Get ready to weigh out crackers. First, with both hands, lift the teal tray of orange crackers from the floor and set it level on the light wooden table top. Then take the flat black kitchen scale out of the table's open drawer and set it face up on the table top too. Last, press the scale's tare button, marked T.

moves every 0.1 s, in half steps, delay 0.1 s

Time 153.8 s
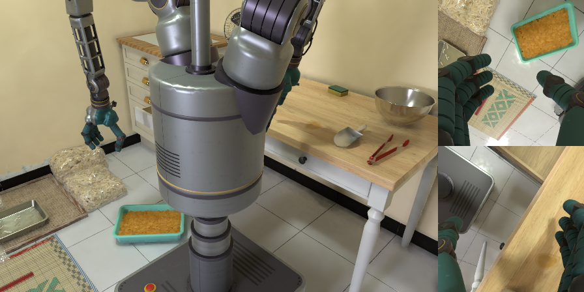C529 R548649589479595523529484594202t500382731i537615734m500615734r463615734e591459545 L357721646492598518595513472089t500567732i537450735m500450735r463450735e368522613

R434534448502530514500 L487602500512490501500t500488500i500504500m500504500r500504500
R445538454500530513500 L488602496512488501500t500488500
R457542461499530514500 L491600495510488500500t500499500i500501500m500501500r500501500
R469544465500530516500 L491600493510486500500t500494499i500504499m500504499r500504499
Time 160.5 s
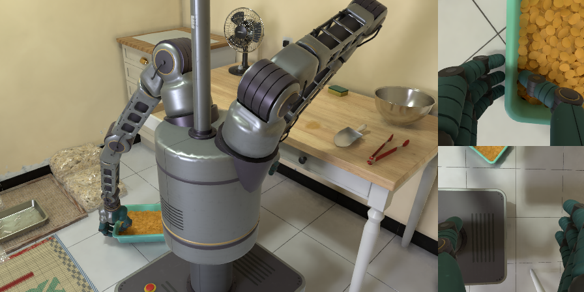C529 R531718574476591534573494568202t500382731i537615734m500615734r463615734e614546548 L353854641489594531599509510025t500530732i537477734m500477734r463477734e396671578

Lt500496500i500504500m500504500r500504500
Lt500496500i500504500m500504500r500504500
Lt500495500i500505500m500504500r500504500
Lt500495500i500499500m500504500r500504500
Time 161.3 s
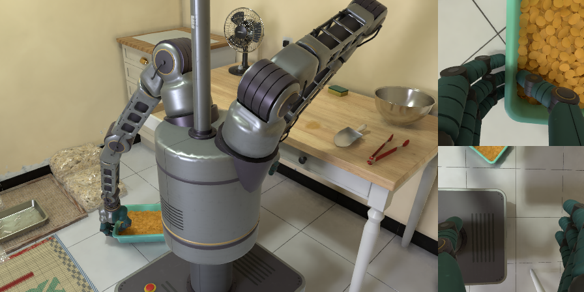C529 R531718574476591534573494568202t500382731i537615734m500615734r463615734e614546548 L353854641489594531599509510010t500525732i537479735m500486734r463486734e396671578

Lm500505500r500505500
Lm500505500r500505500
Lm500505500r500505500
L500494497t500492498i500505499m500503499r500503499
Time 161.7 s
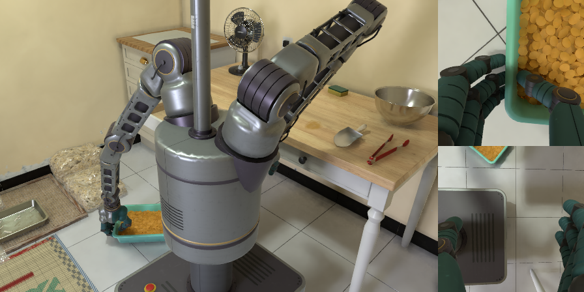C529 R531718574476591534573494568202t500382731i537615734m500615734r463615734e614546548 L353854641488594531599509510006t500526732i537479735m500492735r463492735e397671578

Lt500484494i500509497m500507496r500506496
Lt500482494i500510497m500508496r500506497
Lt500484494r500505498
L498494499t500483493i500510496m500508496r500505498
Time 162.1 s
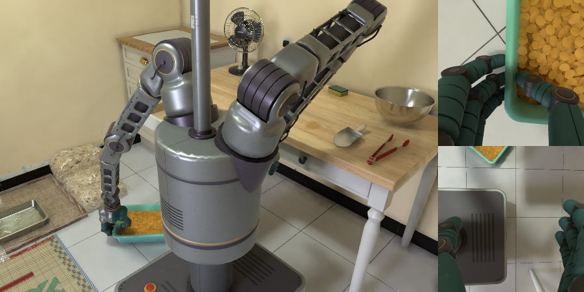C529 R531718574476591534573494568202t500382731i537615734m500615734r463615734e614546548 L353854641489594531599509510000t500522731i537481734m500493734r463497732e396671578

Lt500481492i500512496m500510496r500506497
Lt500480492r500507497
Lt500480491
Lm500510495
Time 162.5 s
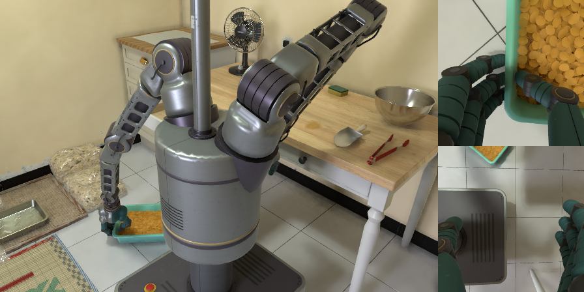C529 R531718574476591534573494568202t500382731i537615734m500615734r463615734e614546548 L353854641489595531599508510000t500522731i537481734m500494734r463497732e397671578

hold
hold
hold
hold
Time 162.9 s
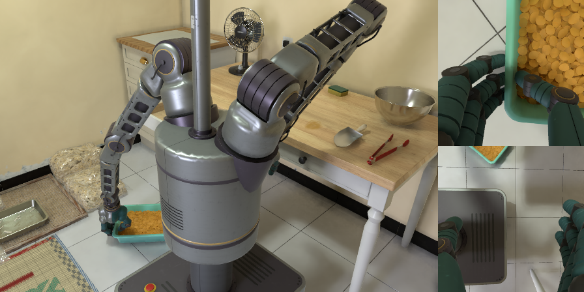C529 R531718574476591534573494568202t500382731i537615734m500615734r463615734e614546548 L353854641489595531599508510000t500522731i537481734m500494734r463497732e397672578

hold
hold
hold
hold
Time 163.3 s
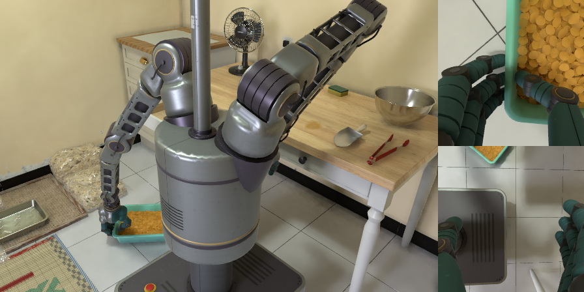C529 R531718574476591534573494568202t500382731i537615734m500615734r463615734e614546548 L353854641489595531599508510000t500522731i537481734m500494733r463497732e397672578

hold
hold
R501504496500502500500 L511486499502498501500
R501510496499508502500 L527480498500494500500
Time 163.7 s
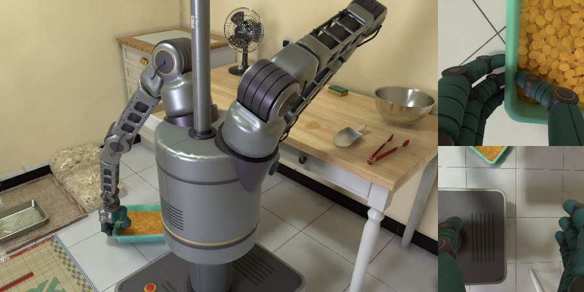C529 R531718574476591534573494568202t500382731i537615734m500615734r463615734e614546548 L353854640489594531599508510000t500522731i537481735m500494734r463497732e397672578

R502518494499512504500 L554480496501494498500
R503526492499516507500 L578486498
R507532491498518509500 L594492503501510498500
R509536492498520509500 L599488514500520500500
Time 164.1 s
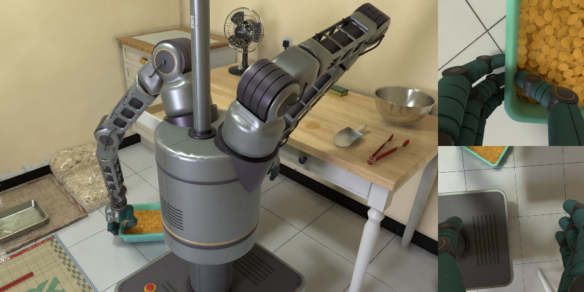C529 R532723573476591535580498561202t500382731i537615734m500615734r463615734e618553547 L364852640488594531599508513000t500521731i537481735m500494733r463497732e388664578

R509536492498522509500 L595490524501522498500
R512538491500522510500 L594492533502520497500
R516536492500522510500 L590494538504520495500
R516536492497520510500 L592492542505522494500
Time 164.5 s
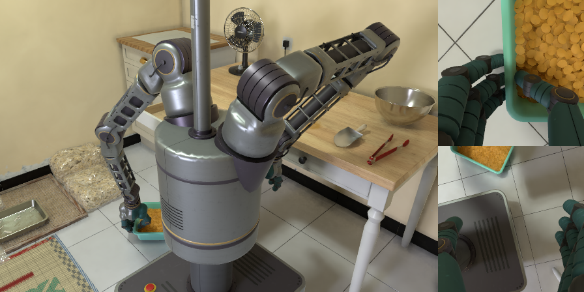C529 R534732572475590537588505547202t500382731i537615734m500615734r463615734e626566541 L384851646493594533600507500000t500521731i537480735m500494733r463499732e388663581

R518536494497520510500 L589492542505522494500
R519536495497522510500 L588494544505520494500
R521536496498522509500 L585492544505518497500
R521536496498520509500 L582490544505518497500
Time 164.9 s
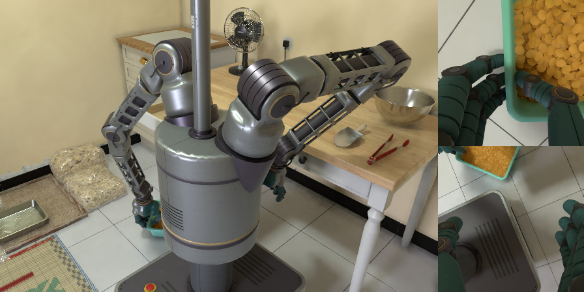C529 R538740571475589538594513532202t500382731i537615734m500615734r463615734e633578531 L403851655502593536599503486000t500521730i537480735m500495733r463499732e393665587

R525538497498520509500 L584490546505520494500
R525538497497520510500 L587492545505522494500
R527538498497522510500 L587492541507524495500
R528538497497522510500 L591490533508526496500
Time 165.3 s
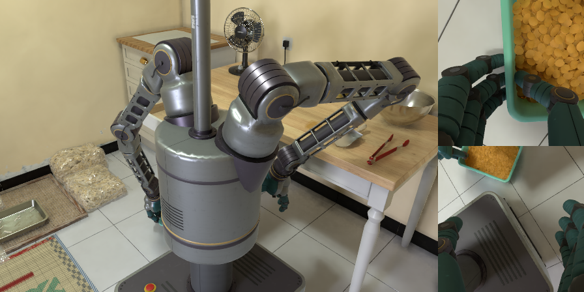C529 R543749571474588540596521517202t500382731i537615734m500615734r463615734e638589521 L421851665511593536596500471000t500521730i537480735m500495733r463499732e400666594

R527538495498522509500 L593488525507528495500
R528538499498520509500 L593488517507528495500
R526538500497520510500 L593488507505528494500
R528538499497520510500 L595486499503528492500
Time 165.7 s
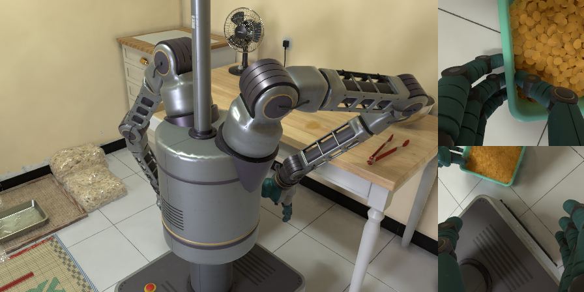C529 R548758571474587541596528501202t500382731i537615734m500615734r463615734e642599510 L441851670521591535588498453000t500521730i537479736m500495733r463500731e407668598

R528538499498520509500 L597486490502526491500
R528540499497520508500 L595486483502526491500
R530540498495522509500 L589484474502524491500
R528540497497522510500 L587482467500522490500
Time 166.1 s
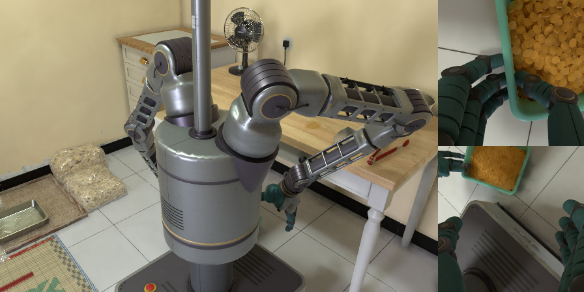C529 R554767572473587542592535486202t500382731i537615734m500615734r463615734e643607501 L461850668531590530578493438000t500521730i537479736m500495733r463500731e412669601

R527542498498522509500 L589482458499522489500
R528542499498520509500 L586484456496522489500
R527544498497520510500 L580484451496522489500
R530544498495520509500 L578482447496520489500
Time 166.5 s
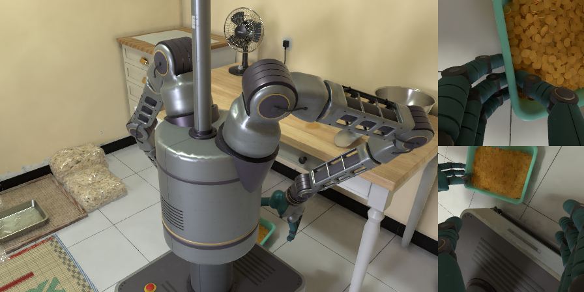C529 R560777572473586544586542471202t500382731i537615734m500615734r463615734e642617491 L480848659541589522568487428000t500521731i537480735m500495733r463500731e414669604

R527546498495520509500 L574482441496518489500
R528546499497522508500 L573482440494518488500
R528550497498522509500 L569482438494518488500
R527552498498520509500 L569480432494518488500
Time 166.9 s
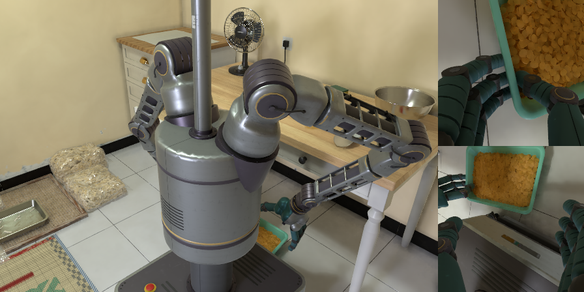C529 R566788572473585545576548457202t500382731i537615734m500615734r463615734e640625485 L496845647548586514558480421000t500521731i537481735m500494733r463500731e416669605

R527556498495518509500 L566482429493518489500
R527558498497518508500 L563482430493516489500
R520552498498516506500 L554484438493514489500
R511542496498510503500 L545484446493512492500
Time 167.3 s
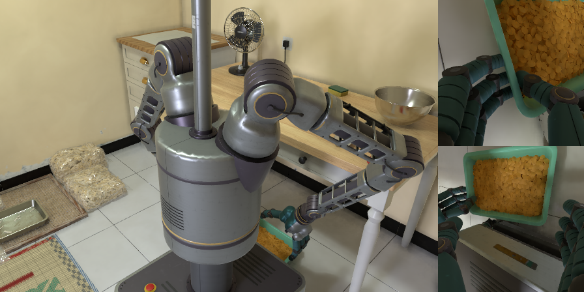C529 R572800572472584546566552446202t500382731i537615734m500615734r463615734e636636480 L510843632554584504549473417000t500522731i537482735m500494733r463500731e418670605

R508530496498506499500 L528486464495508493500
R502520497 L519488476495506493500
R502508497500502497500 L507490488
L502490497498504496500
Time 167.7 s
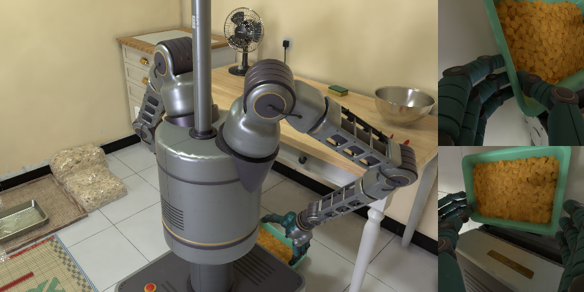C529 R573807572472584547563553443202t500382731i537615734m500615734r463615734e632642478 L516842624557582499545468416000t500522731i537483734m500494733r463500731e420671606

hold
L500492500501504496500
L498492499t500479490i500508496m500511496
L498492499500502497500
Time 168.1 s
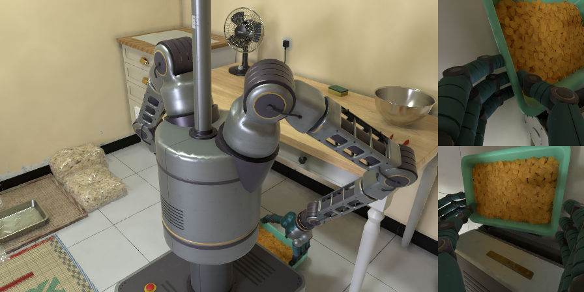C529 R573807572473584546563552443202t500382731i537615734m500615734r463615734e632642478 L516842624557582498544468416000t500522731i537483734m500494733r463500731e421671606

hold
hold
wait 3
R497496500
hold
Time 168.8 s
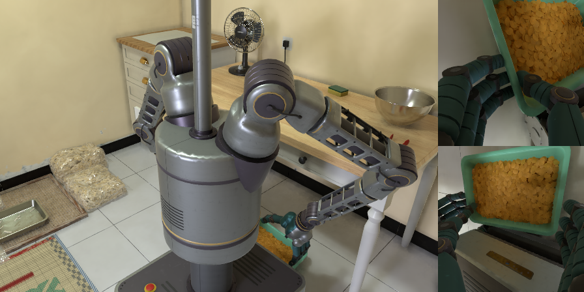C529 R573807572473584546563552443202t500382731i537615734m500615734r463615734e632642478 L516842624557582498544468416000t500522731i537483734m500494733r463500731e421671606

hold
R500498500 Li500508497
hold
R504510498499498502500
R511534496498496503500
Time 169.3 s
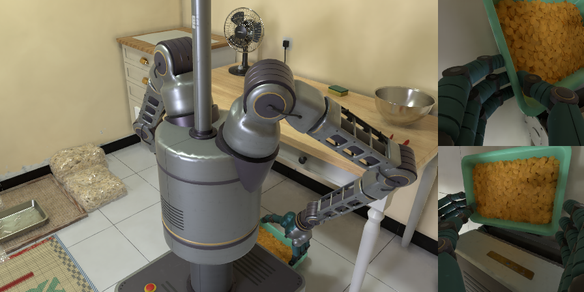C529 R573807572473584546563552443202t500382731i537615734m500615734r463615734e632642478 L516842624557582498544468416000t500522731i537483734m500494733r463500731e421671606

R519560495498492506500
R523578493497490508500
R524588496495492506500
R516590505493494502500
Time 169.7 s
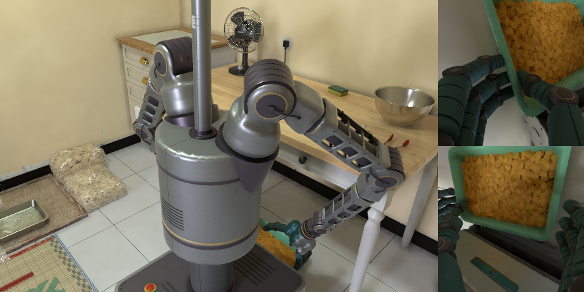C529 R576822571465583543564555446202t500382731i537615734m500615734r463615734e627648485 L516842624557582498544468416000t500522731i537483734m500494733r463500731e421671606

R508578509493496499500
R500556510494500498500e450538557
R497534510e467516555 Lt500478490i500507498
R492512514e484496556
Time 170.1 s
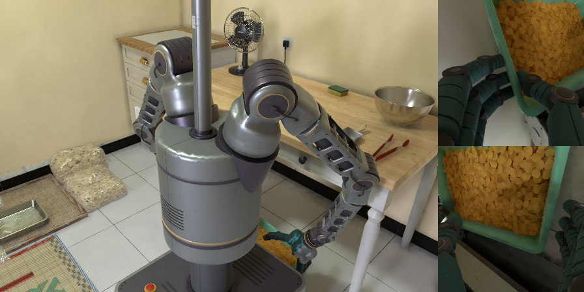C529 R577837573460583540562556446202t500382731i537615734m500615734r463615734e615660497 L516842624557582498544468416000t500522731i537483734m500493733r463500731e421671606

R486498514e493482558
R483492515e496482550
R483492515
R489492511
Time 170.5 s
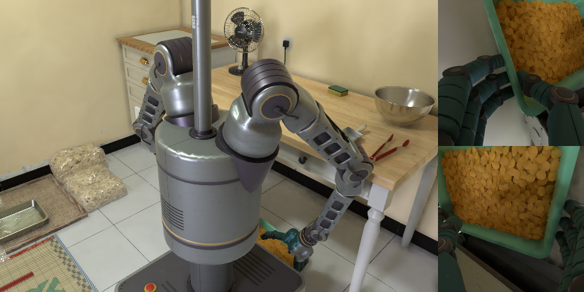C529 R575838576463584539563554445202t500382731i537615734m500615734r463615734e612658507 L516842624557582498544468416000t500522731i537483734m500493733r463500731e421671606

R492494507
Ri500498501
Rm500498501
Ri500497501r500499501
Ri500494501m500494501r500495501
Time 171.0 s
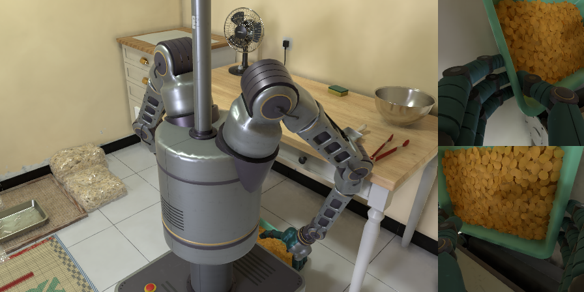C529 R573837577463584539564553444202t500382731i537617734m500617734r463616734e612658509 L516842624557582499544468416000t500522731i537483734m500493733r463500731e420671606

Ri500493502m500493502r500493502
hold
Rr500496501
Rm500496501 L504490495
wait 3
